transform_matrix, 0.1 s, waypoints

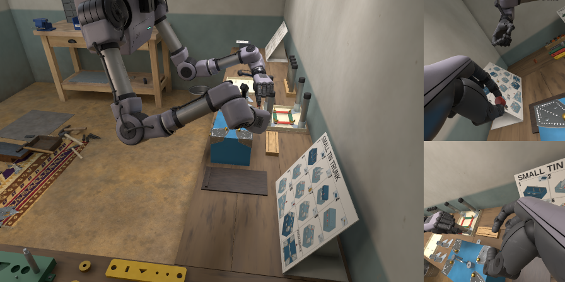R 506 -184 1149, -30 87 -38, 93 18 -33, 15, tips 15 25 109, 23 67 110, 5 43 74, -11 40 66, -27 38 59. L 541 67 1071, 9 -51 -85, -23 82 -52, 3, tips 15 -34 124, 21 -59 125, 5 -45 63, -12 -43 56, -28 -40 51. Base. Camera 492 -1092 1623, -11 83 -55, 99 14 0
right matrix: 0.215 0.928 -0.303 0.506 0.456 0.180 0.872 -0.184 0.864 -0.326 -0.384 1.149; gripper: 0.015; thumb: 0.015 0.025 0.109; index: 0.023 0.067 0.110; middle: 0.005 0.043 0.074; ring: -0.011 0.040 0.066; little: -0.027 0.038 0.059
left matrix: -0.968 -0.233 0.088 0.541 -0.245 0.822 -0.515 0.067 0.048 -0.520 -0.853 1.071; gripper: 0.003; thumb: 0.015 -0.034 0.124; index: 0.021 -0.059 0.125; middle: 0.005 -0.045 0.063; ring: -0.012 -0.043 0.056; little: -0.028 -0.040 0.051
base: 0.000 0.000 0.000

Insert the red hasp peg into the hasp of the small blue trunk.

right matrix: 0.178 0.942 -0.285 0.501 0.561 0.140 0.816 -0.204 0.808 -0.305 -0.504 1.146; gripper: 0.016
left matrix: -0.970 -0.239 0.044 0.546 -0.236 0.884 -0.403 0.079 0.058 -0.401 -0.914 1.051; gripper: 0.000; thumb: 0.018 -0.045 0.121; index: 0.020 -0.048 0.121; ring: -0.012 -0.042 0.055; little: -0.027 -0.040 0.051
